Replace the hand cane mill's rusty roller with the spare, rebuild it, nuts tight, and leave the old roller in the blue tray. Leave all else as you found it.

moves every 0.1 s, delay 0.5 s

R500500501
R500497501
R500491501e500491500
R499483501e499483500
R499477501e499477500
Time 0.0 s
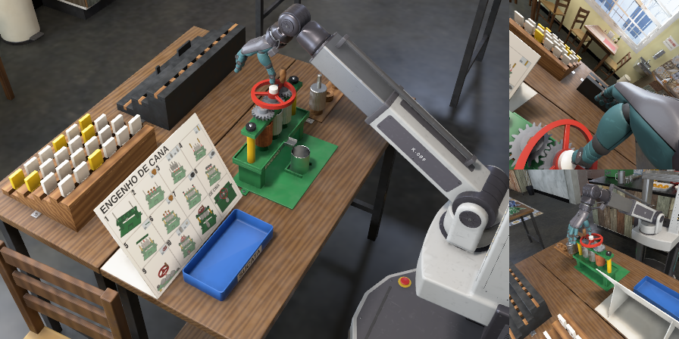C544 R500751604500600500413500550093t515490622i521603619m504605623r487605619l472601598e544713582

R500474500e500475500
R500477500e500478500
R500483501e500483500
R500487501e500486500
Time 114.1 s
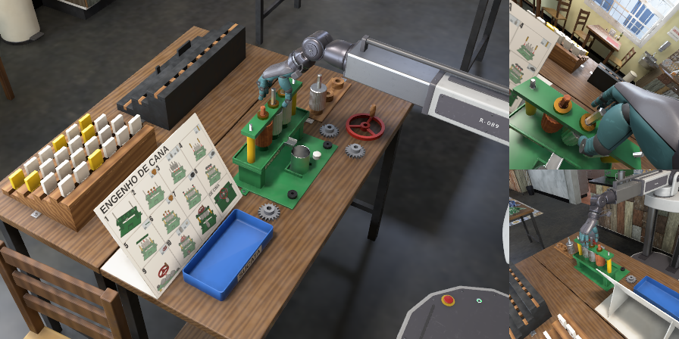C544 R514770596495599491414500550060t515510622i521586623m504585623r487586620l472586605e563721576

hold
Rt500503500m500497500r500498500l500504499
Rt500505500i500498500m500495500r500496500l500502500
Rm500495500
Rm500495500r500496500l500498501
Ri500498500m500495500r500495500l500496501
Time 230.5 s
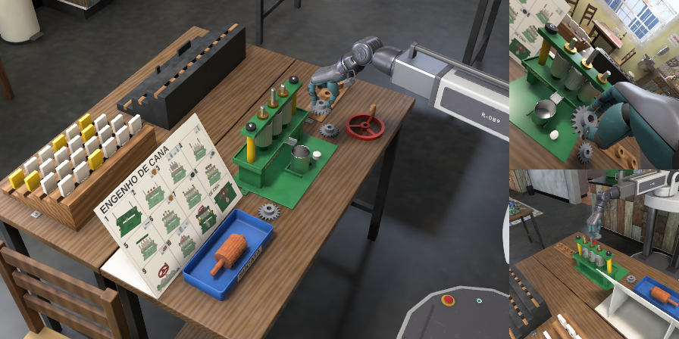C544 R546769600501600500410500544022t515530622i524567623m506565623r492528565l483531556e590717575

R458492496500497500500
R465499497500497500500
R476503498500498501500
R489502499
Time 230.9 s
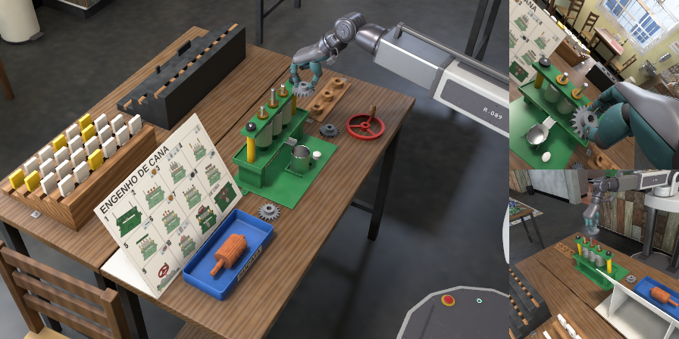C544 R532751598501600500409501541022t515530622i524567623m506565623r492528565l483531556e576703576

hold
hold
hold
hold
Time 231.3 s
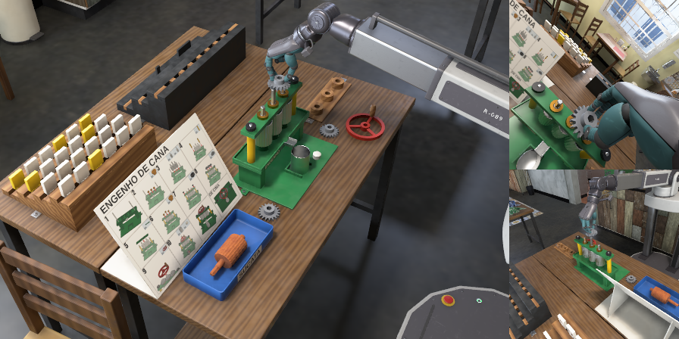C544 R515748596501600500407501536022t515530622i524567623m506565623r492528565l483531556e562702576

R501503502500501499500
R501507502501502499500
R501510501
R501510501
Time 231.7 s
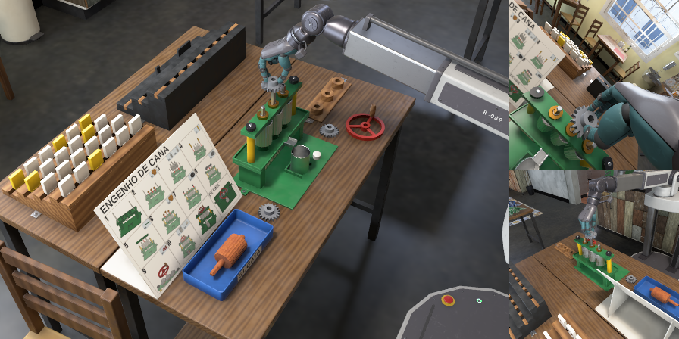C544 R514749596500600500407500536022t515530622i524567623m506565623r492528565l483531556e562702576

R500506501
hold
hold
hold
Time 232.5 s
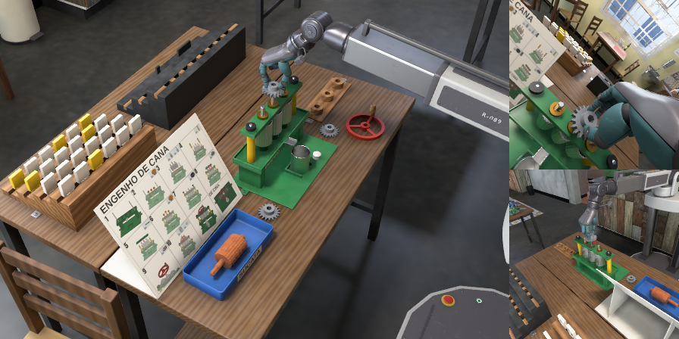C544 R514753596501600501407501538022t515530622i525567623m506565623r492528565l483531556e561706576

R500517500
R500516500
R500513500
R500508501
hold
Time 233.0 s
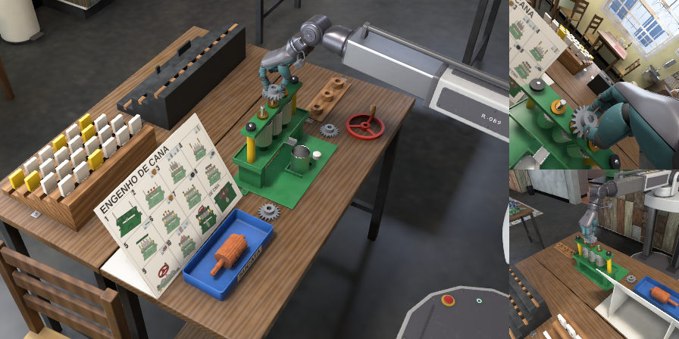C544 R514759596502600502407501538022t515530622i525567623m506565623r492528565l483531556e561710575

hold
hold
hold
Rt501512496i499494499m500493497r500500499
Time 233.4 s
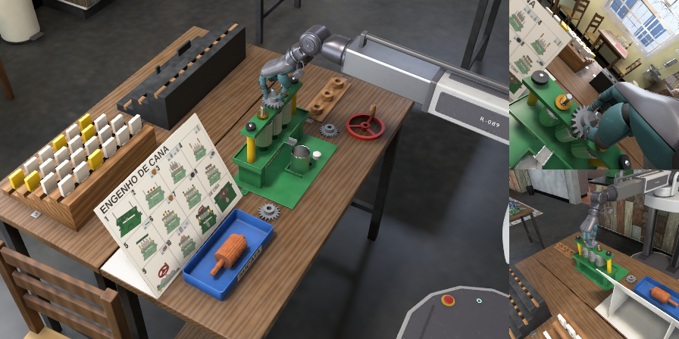C544 R514764596502600502407501538022t515530622i524567623m506565623r492528565l483531556e561715575

Rt501500500i501500500m500499500r500500499l499500500
Rt500499500i500501500m500501500r499500500l500500499
R500500500r499500500l501500500
Rt500500499i499501500m500501500r501500500l501500500
R500498501t500499500i500501500m500501500r501500500
R500490501t500495500i500505500m500506500l500500501
R500481501t500490500i500509500m500510500r499500504l500499505
R501478501i499509500r499502509l499501507
R503479503t500495500i499505500l499501511
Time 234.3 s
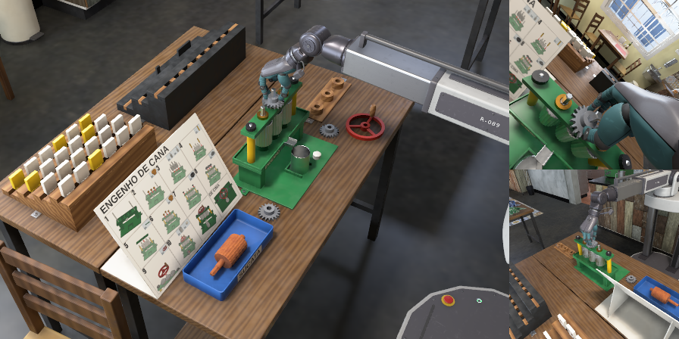C544 R514764596502600502407501538026t515527622i525569623m506567623r492528565l483531556e561715575

R507484506500501500500i499501500r500502506
R512490509i500499500r500501505l500501506
R521492514500502500500l500501504
R530494520499503500500i500499500
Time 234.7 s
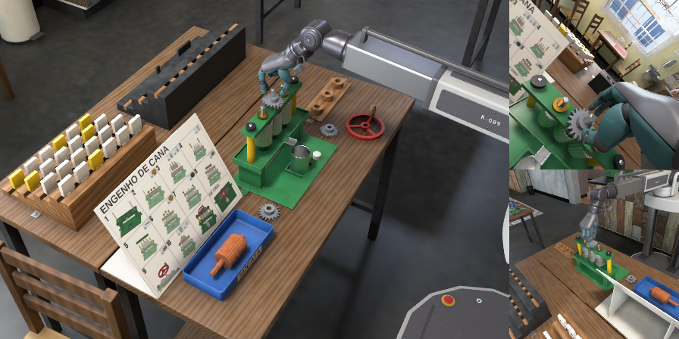C544 R514757596502600502407501538042t515519622i524577623m506576623r492529570l483530560e561709575

R537501525499503501500l500501502
R541510528500504501500
R543515529500504500500
R542516529499504500500
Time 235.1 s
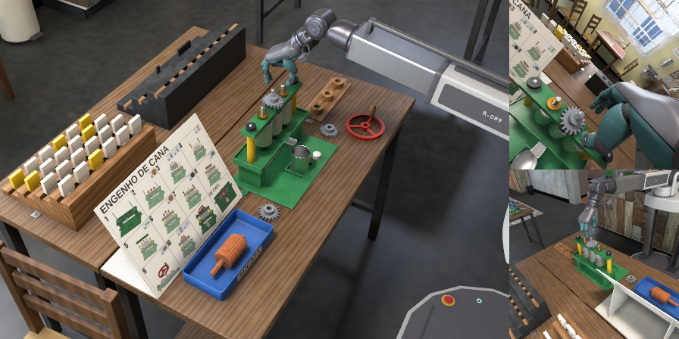C544 R520751600502600502408501540045t515518622i524578623m506577623r492531577l482532569e566704578

R537516526499504500500
R531517521500503500500
R522519515
R514523510500501500500
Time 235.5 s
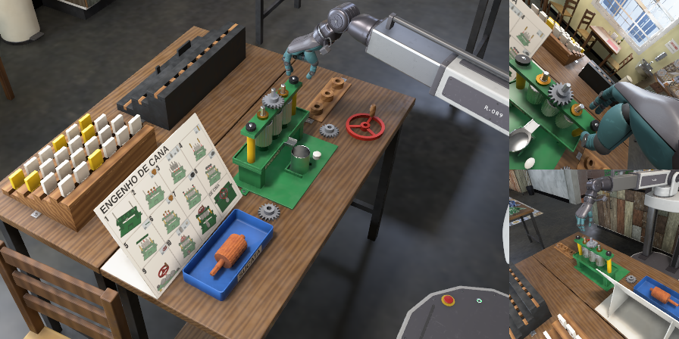C544 R537755611501600501410500545044t515518622i524577623m506577623r492531578l482532570e582707586

R509532507
R509540507500501500500
R509547507500502500500
R510551507
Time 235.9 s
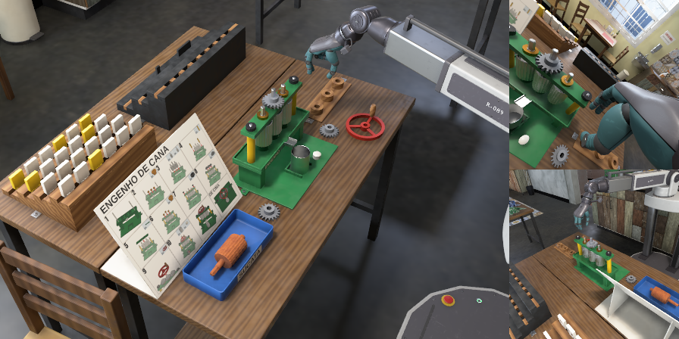C544 R552763621500600500412500548044t515518622i524577623m506577623r492531578l482532570e594714592

R510552507
R510550507500501500500
R510549507
R509546506500501500500
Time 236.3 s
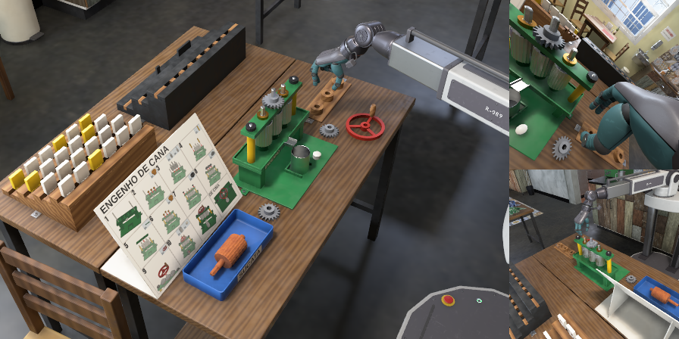C544 R556779624500600500413500550044t515518622i524577623m506577623r492531578l482532570e598728595

R507536505
R505523503
R502511502
hold
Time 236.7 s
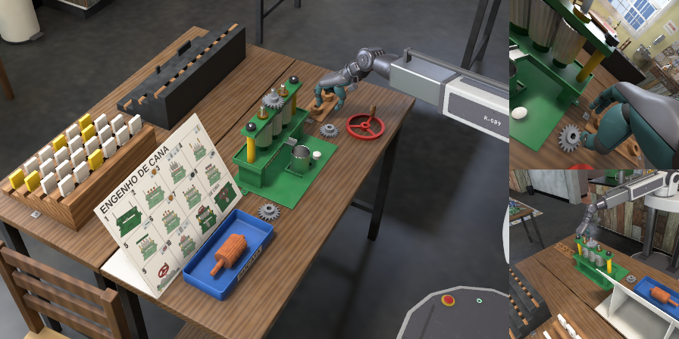C544 R560802627500600500414500551044t515518622i524577623m506577623r492531578l482532570e602747597

R500500500
hold
hold
hold
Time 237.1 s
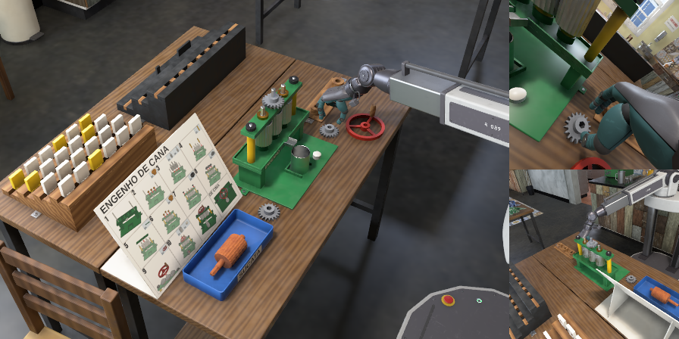C544 R563813628500600500414500551044t515518622i524577623m506577623r492531578l482532570e604757598

R499510500500501499500
R499519500
R499520501
R500516500501500500500
R500509500
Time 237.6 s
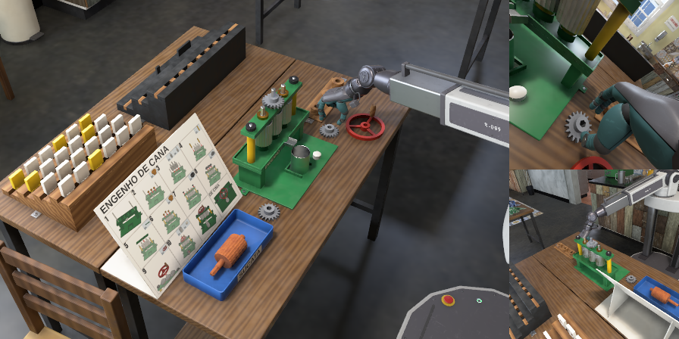C544 R563813628500600500414500551044t515518622i524577623m506577623r492531578l482532570e604757598

hold
hold
hold
Rt500503500i500497500m500496500
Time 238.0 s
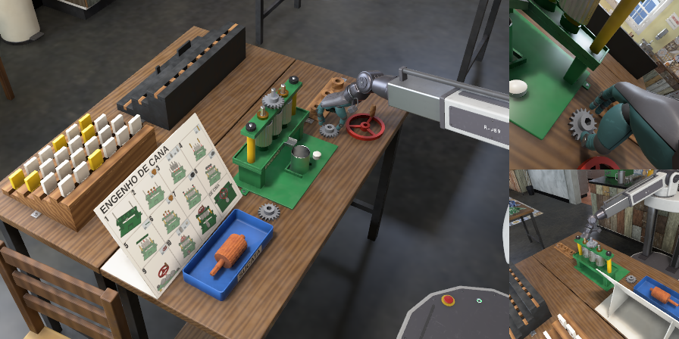C544 R563821628500600500415500552044t515518622i524577623m506577623r492531578l482532570e603764598

Rt500505500i500495500m500495500
Rm500495500
Rt500504500i500496500m500495500
Rt500504500i500496500m500495500
Rm500495500
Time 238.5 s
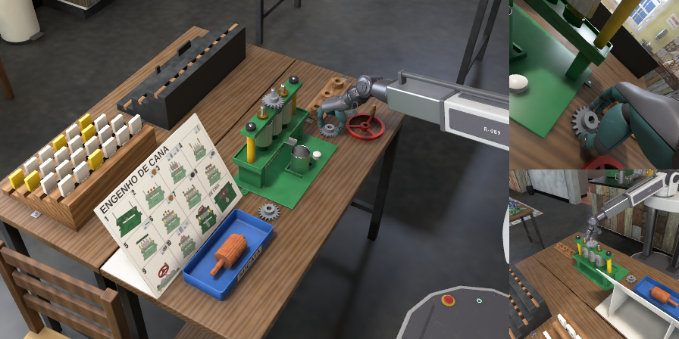C544 R563822628500600501415500552043t515518622i524577623m506576623r492531578l482532570e603764598

Rt500504500i500496500m500495500
Rt500504500i500496500m500495500
Rt500499500i500496500m500499500
Rt501508497m500495498r500500498
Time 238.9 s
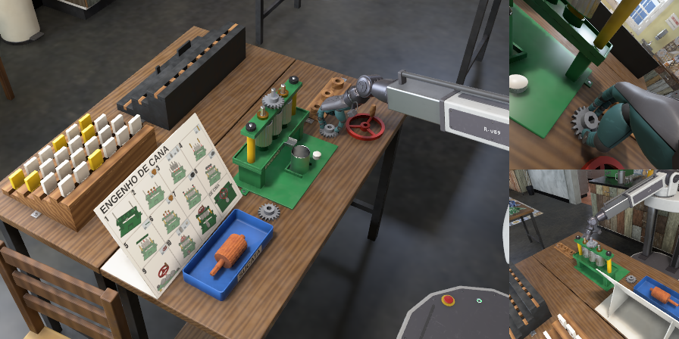C544 R563822628500600501415500552032t515524622i524571623m506570623r492531578l482532570e603764598

Rt502518494i499493498m499491496r500499496l501499497
Rt503526490i498489497m499487494l501499496
Rr500499496l502499496
Ri498489497m500487495r500499496l502499496
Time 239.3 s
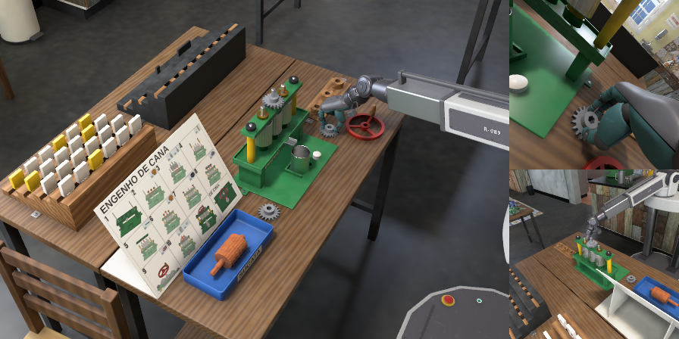C544 R562822628500600501415500552026t515525622i524567623m506566623r492531578l482532570e603764598

Rt502524491r500499496l501499496
Rr500499496l501499496
Rt501524491r500499496l501499496
R500496500r500499496
R500490501r500499496l500500498
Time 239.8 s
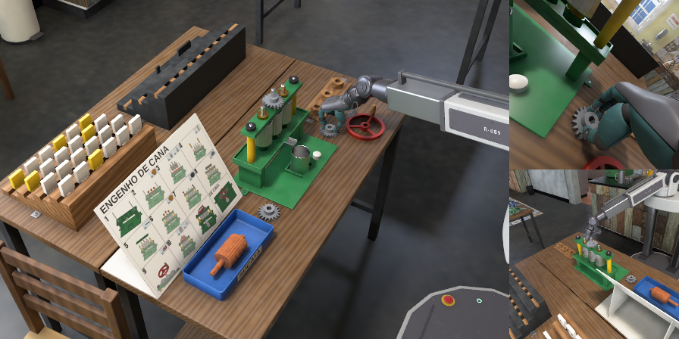C544 R563822628500600501415500552023t516528621i524566623m506565623r492530574l483531565e603764598

R499485501r500499496
R499485500
R500488500m499486494r500500497l500501499
hold
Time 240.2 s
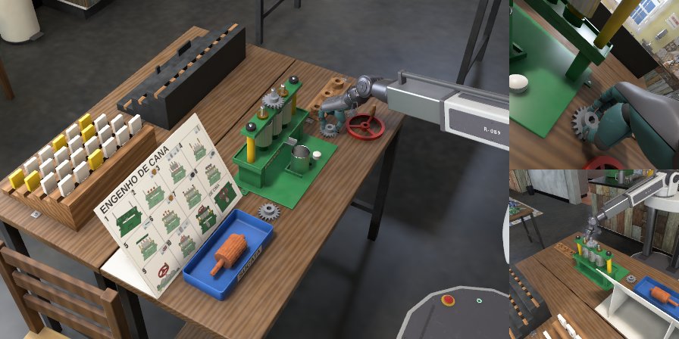C544 R563822628500600501415500552023t516528621i524566622m506565623r492529570l484530561e603764598

hold
Rr500501498l501501499
hold
hold
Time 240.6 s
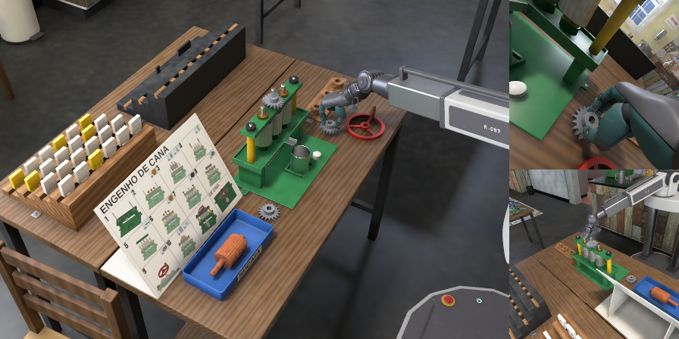C544 R562816628500600501415500552023t515528621i524566622m506565623r492528567l483530559e603759598

R497488499r499500498
R494475498
R491462496
R490453495
R489448495500499500500
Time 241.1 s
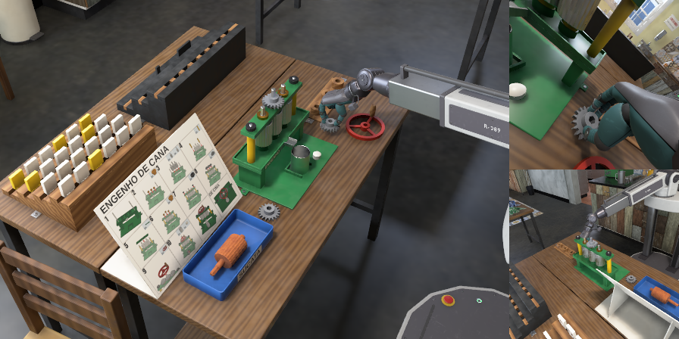C544 R563815628500600501415500552023t515528621i523566622m506565623r492529565l484531556e603759598

R488447495
R488447495
R488447495
R488449495
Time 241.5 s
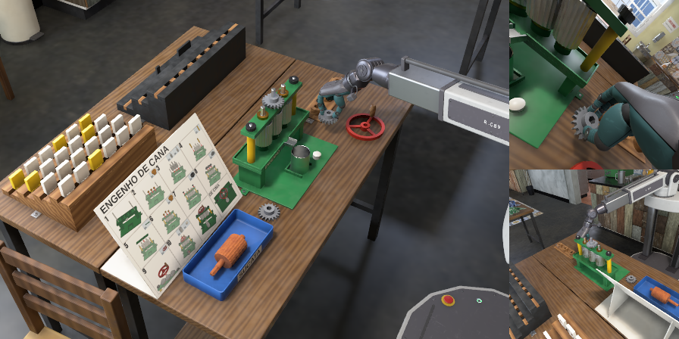C544 R559797626500600501415500552023t515528621i523566622m506565623r492528564l483531556e601746596

R488452495500499500500
R490461496
R491471497
R486479495
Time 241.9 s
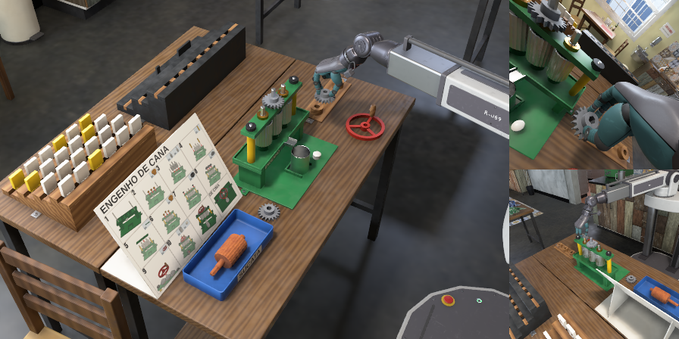C544 R554774624501600501414500552023t515528621i523566622m506565623r492528564l483531556e596726594

R479484491500499500500
R469486486
R460487481500498499500
R457493480
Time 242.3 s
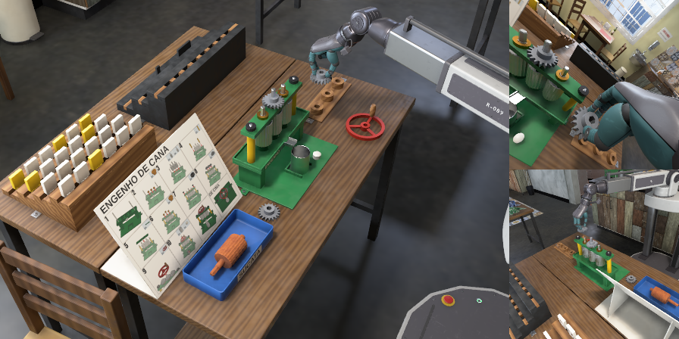C544 R550759622501600501414500551023t515528621i523566622m506565623r492528564l483531556e593711593

R458500481500498500500
R467504485
R477504489
R489502494
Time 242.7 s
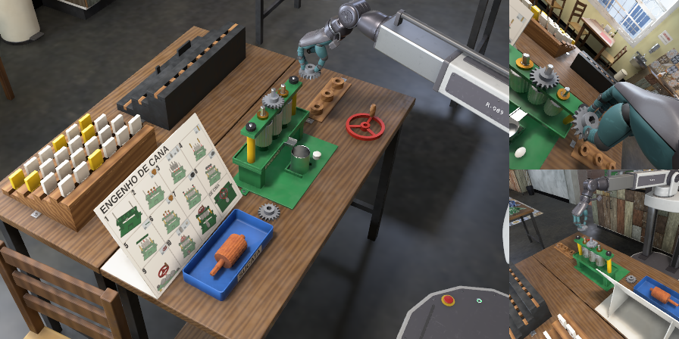C544 R537753616502600501413501549023t515528621i523566622m506565623r492528564l483531556e581706589

hold
hold
R500499501
R500499501t501523491
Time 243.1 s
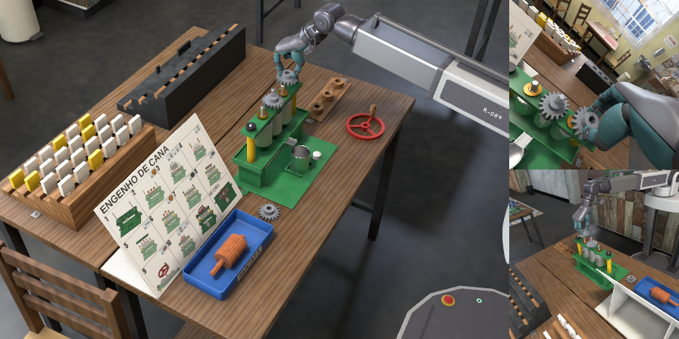C544 R521754609502600501412501548023t515528621i523566622m506565623r492528564l483531556e567707584

hold
hold
R500504501
R500508501501499500500
R500510501
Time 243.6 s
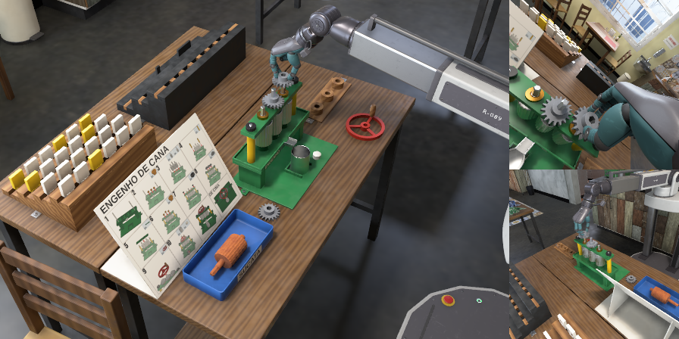C544 R521754609502600501412501548023t515528621i523566622m506565623r492528564l483531556e567707584

R500510500500500500500
R500506500
hold
hold
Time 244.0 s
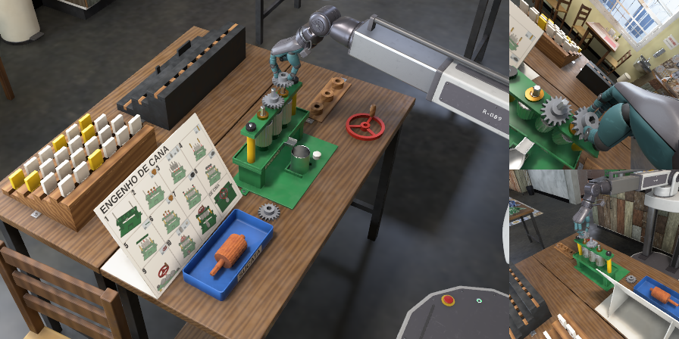C544 R521756609501600501412501548023t515528621i523566622m506565623r492528564l483531556e567709584

hold
hold
R500501501500502500500
R500502501500504500500
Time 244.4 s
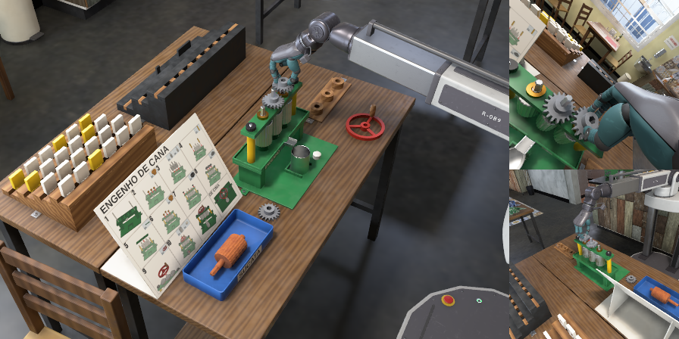C544 R521760609502600502412501547023t515528621i523566622m506565623r492528564l483531556e567711583

R500503500501504500500
R500505500501503500500
R499509501500502500500
R499511501
R500507500
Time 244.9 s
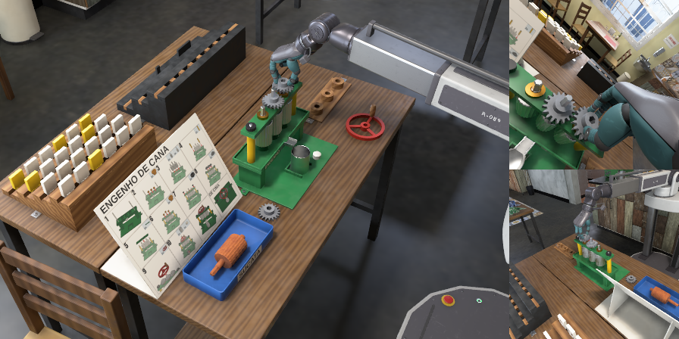C544 R521760609501600502413501550023t515528621i523566622m506565623r492528564l483531556e567712583

hold
R500502501
hold
hold
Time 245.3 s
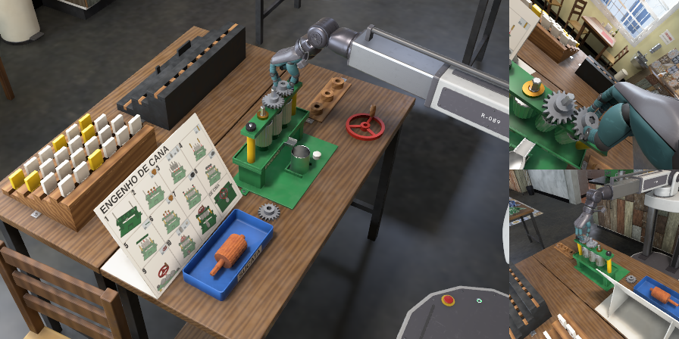C544 R521764609502600502415500553023t514528621i523566622m506565623r492528564l483531556e566715582

Rt501512497i499495499m500493498r500500499
R500501501t500499500i500499500m500499500r500500501l500500501
Ri500501500m500501500r499500500l499500500
Rr500500499l501500500
Rt500500499i500501500m500501500r500500499l501500500
R500499500t500499500i500501500m500501500l501500500
R500489500t500495500i500505500m500505500r500500501l500500501
R499478498t500492500i500511500m500511499r500501505l500499505
R498472489m500509500r500501506l499500510
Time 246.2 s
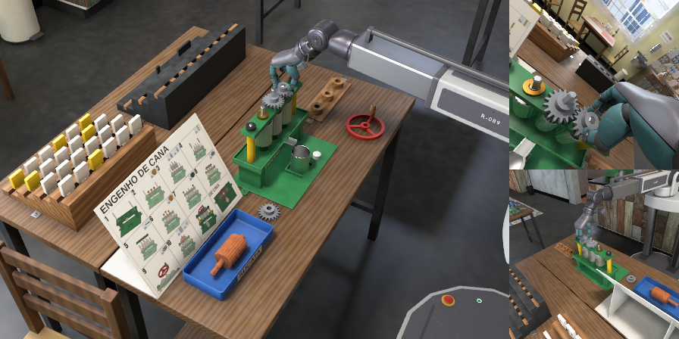C544 R521764609502600502415500553027t514526621i524568622m506567623r492528565l483531556e566715582

R497473479t500496501i500505501l500499508
R496478474r499502506l500501508
R496485474i500498500r499502505l500501506
R496490476i500499500r499502504
R496495477t501501500r500501503
